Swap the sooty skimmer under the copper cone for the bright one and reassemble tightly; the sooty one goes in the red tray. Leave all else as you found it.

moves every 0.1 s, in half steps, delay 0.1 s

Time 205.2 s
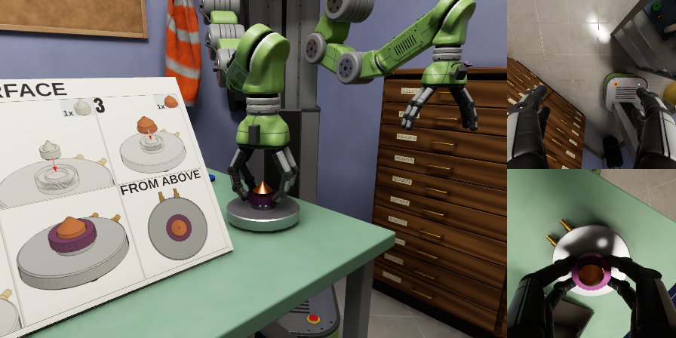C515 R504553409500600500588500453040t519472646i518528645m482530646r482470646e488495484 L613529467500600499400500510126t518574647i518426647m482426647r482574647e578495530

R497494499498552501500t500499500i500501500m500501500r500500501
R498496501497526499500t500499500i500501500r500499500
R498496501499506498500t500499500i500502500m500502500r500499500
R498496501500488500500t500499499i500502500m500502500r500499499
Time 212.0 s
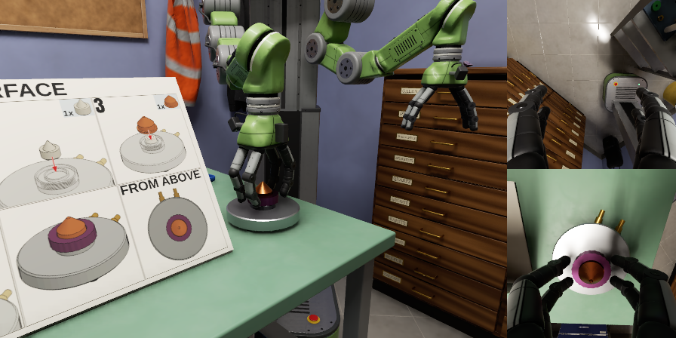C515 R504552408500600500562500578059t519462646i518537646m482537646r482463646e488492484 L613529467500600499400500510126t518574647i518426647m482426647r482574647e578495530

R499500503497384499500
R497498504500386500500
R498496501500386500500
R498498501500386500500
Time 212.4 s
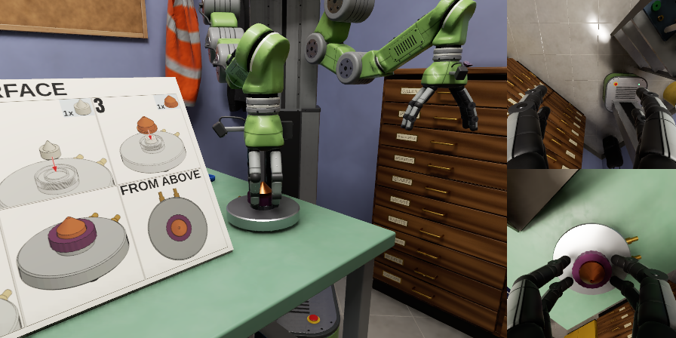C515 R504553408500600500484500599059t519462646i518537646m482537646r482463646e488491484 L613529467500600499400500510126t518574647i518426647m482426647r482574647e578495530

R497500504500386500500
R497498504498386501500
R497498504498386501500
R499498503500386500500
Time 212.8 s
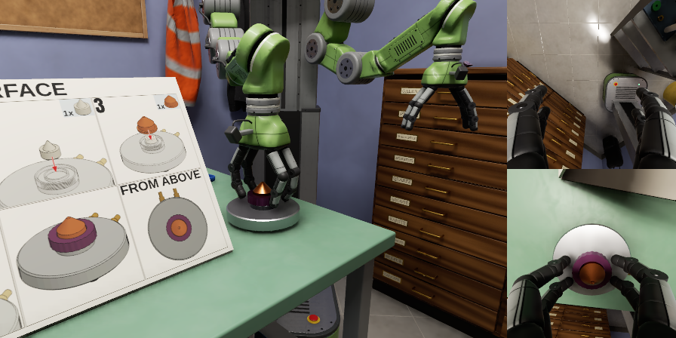C515 R503553408500600500416500554059t519462646i518537646m482537646r482463646e488489484 L613529467500600499400500510126t518574647i518426647m482426647r482574647e578495530

R499498503500386500500
R499498503499392498500t500503500i500498500m500497500r500503500
R499498503500418500500t500508500i500492500m500492500r500508500
R496498502500448500500t500512500i500488500m500489500r500512500
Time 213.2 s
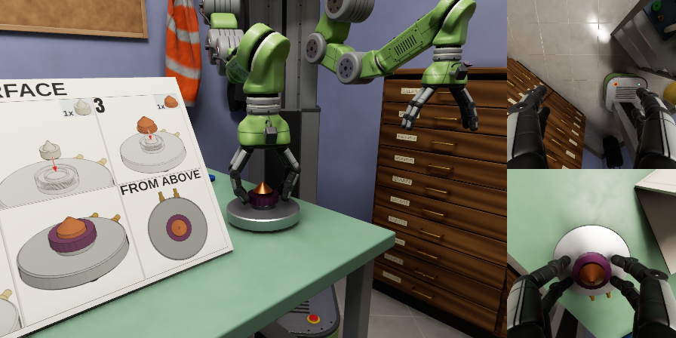C515 R504553408500600500403500476058t519462646i518537646m482537646r482463646e488487484 L613529467500600499400500510126t518574647i518426647m482426647r482574647e578495530

R498496501500474500500t500502500i500496500m500496500r500504500
R499498503t500507498i500487497m500486497r500513497
Rt500516494i500475491m500473491r500527491
Rt500524492i500466487m500464486r500535486
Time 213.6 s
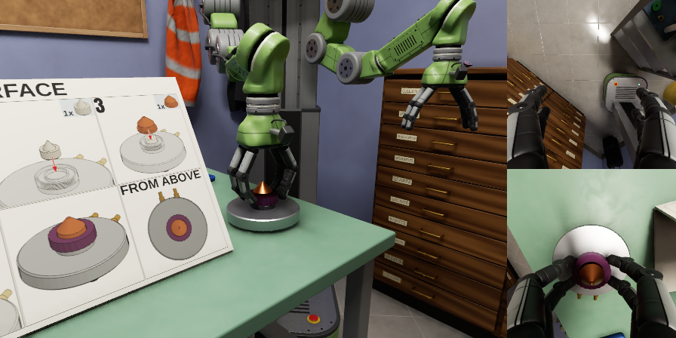C515 R503553408500600500412500453046t519469646i518531646m482531647r482468647e488486484 L613529467500600499400500510126t518574647i518426647m482426647r482574647e578495530

R499498503499506498500m500466487
R499496503499542498500t499521493
R499496503500582500500
R499498503500602500500
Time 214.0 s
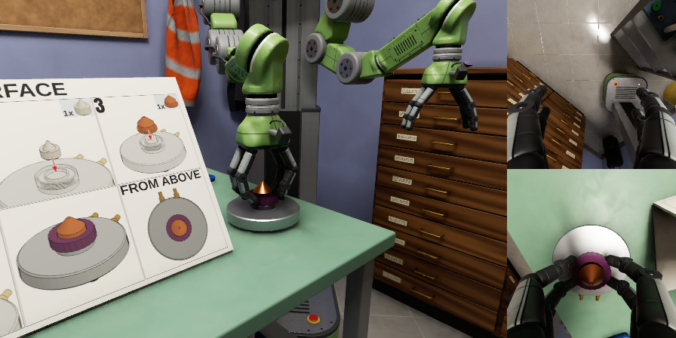C515 R503553408500600500407500464041t519472645i518529645m482529646r482470646e487487484 L613529467500600499400500510126t518574647i518426647m482426647r482574647e578495530

R499498503500604500500
R499498503500604500500
R499498503500606500500
R502498504500606500500
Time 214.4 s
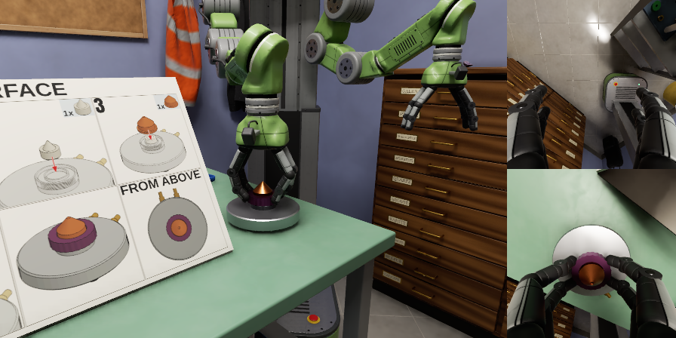C515 R503553408500600500407500537041t519472645i518528645m482530646r482470646e487489484 L613529467500600499400500510126t518574647i518426647m482426647r482574647e578495530

R501498502500604500500
R501498502500604500500
R501498502500604500500
R501498502500606500500
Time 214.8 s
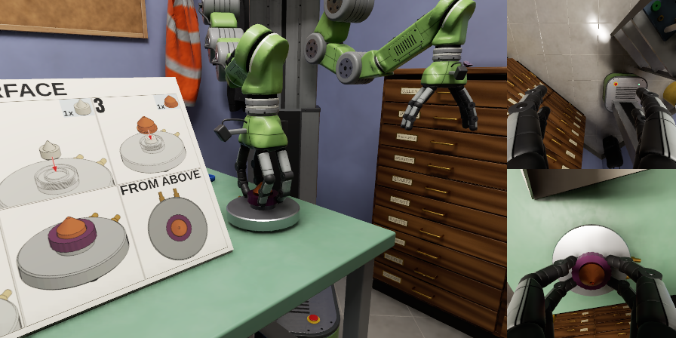C515 R503553408500600500458500591041t519472645i518529645m482530646r482470645e488491484 L613529467500600499400500510126t518574647i518426647m482426647r482574647e578495530

R501498502500604500500
R501498502500604500500
R501498502500606500500
R501498502500606500500
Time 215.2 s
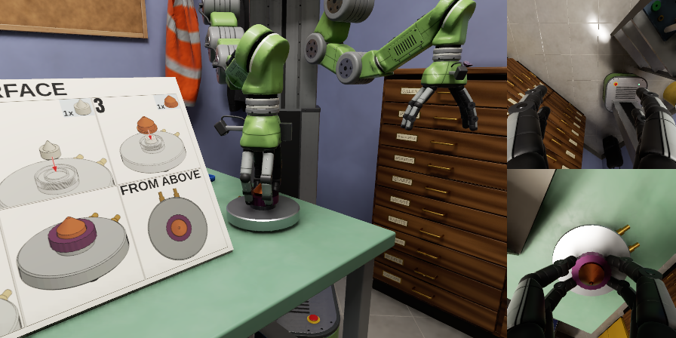C515 R503553408500600500533500594041t519472645i518529645m482529646r482470645e488493484 L613529467500600499400500510126t518574647i518426647m482426647r482574647e578495530

R500498500499604498500
R500498500499604498500
R500498500500604500500
R500498500500606500500
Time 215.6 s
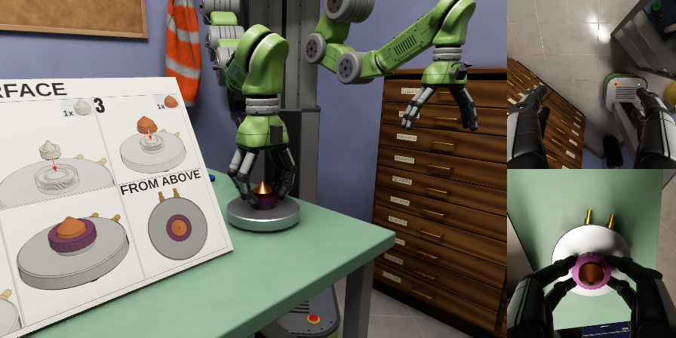C515 R503553408500600500589500545041t519472645i518529645m482529646r482470645e488494484 L613529467500600499400500510126t518574647i518426647m482426647r482574647e578495530

R500498500500606500500
R500498500499606498500
R500500500499604498500
R498500501500604500500
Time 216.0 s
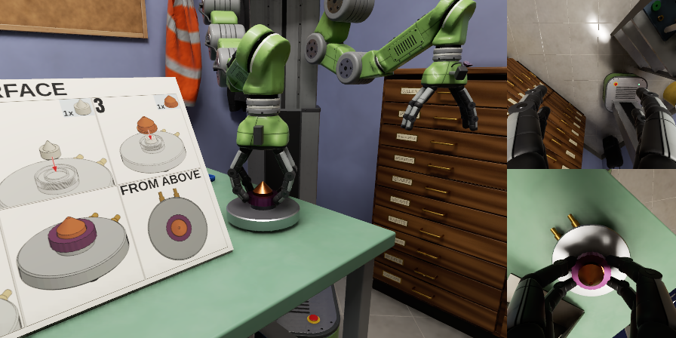C515 R504553408500600500595500470041t519472645i518529645m482529646r482470645e488494484 L613529467500600499400500510126t518574647i518426647m482426647r482574647e578495530

R498500501500602500500
R498498501500590500500
R498498501499574498500
R498500501499560498500
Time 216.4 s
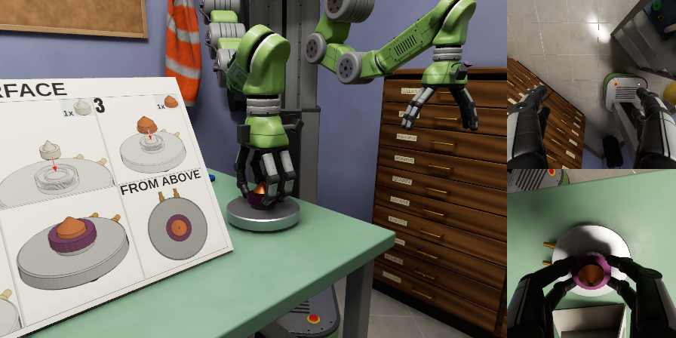C515 R504553408500600500552500415041t519472645i518529645m482529646r482470645e488495484 L613529467500600499400500510126t518574647i518426647m482426647r482574647e578495530

R498500501500548500500
R498498501500538500500
R499500503500532500500i500469488r500532488
R499502503500522500500
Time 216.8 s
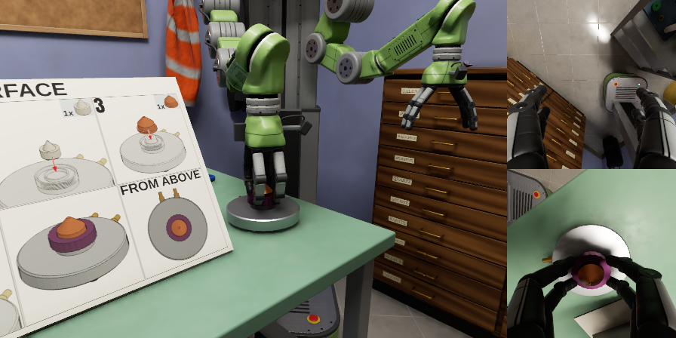C515 R504553408500600500520500402041t518471645i518527645m482529646r482471645e488495483 L613529467500600499400500510126t518574647i518426647m482426647r482574647e578495530

R496504502
hold
Ri500472489
Rt500516496i500478493m500474492r500525493
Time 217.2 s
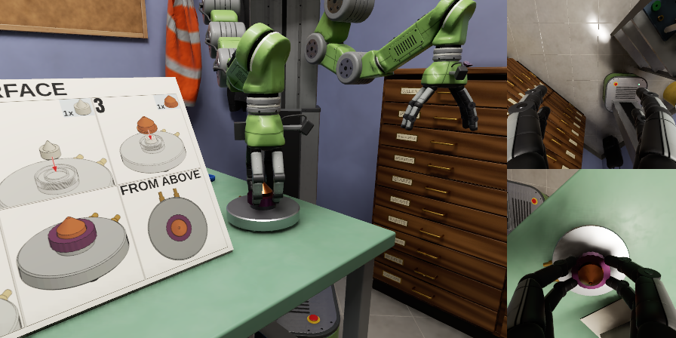C515 R504553408500600500513500401039t519472645i518527645m482529646r482470645e488495483 L613529467500600499400500510126t518574647i518426647m482426647r482574647e578495530

R497502504500506500500t500505499i500492498m500491498r500509498
Rt500499500i500501500m500501500r500499500
R497502504t500499500i500501500r500499500
Rt500499500i500502500m500502500r500499500
Rt500499500i500502500m500502500r500499500
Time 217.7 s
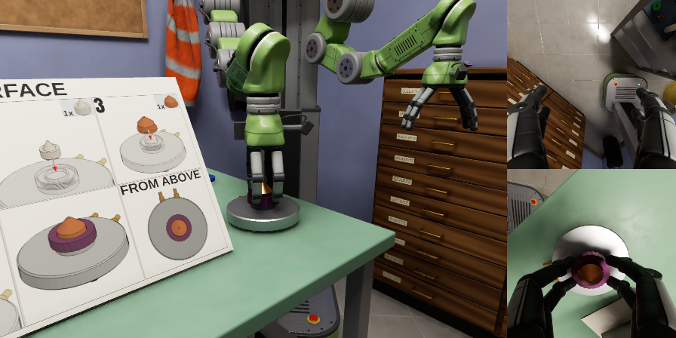C515 R504552408500600500511500401044t519469646i518529646m482531646r482468646e488495484 L613529467500600499400500510126t518574647i518426647m482426647r482574647e578495530

R497498504t500495500i500507500m500506500r500495500
R497484504t500487500i500515500m500513500r500487500
R497466504t500482501i500520501m500518501r500482501
R499446503r500486501
